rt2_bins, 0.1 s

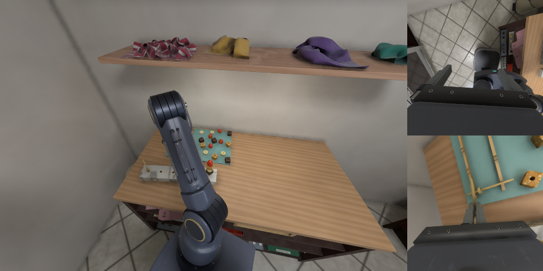R 450 -520 907, 37 -34 -87, -93 -8 -36, 5. L 371 246 1284, 0 0 -100, 0 -100 0, 110. Base. Head -64 43. Camera 8 -75 1576, 32 -65 -69, -90 -44 0

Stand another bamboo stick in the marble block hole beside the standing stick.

0 127 137 131 115 129 133 255 128 128 128 128 128 128 0 128 128 128 128 128
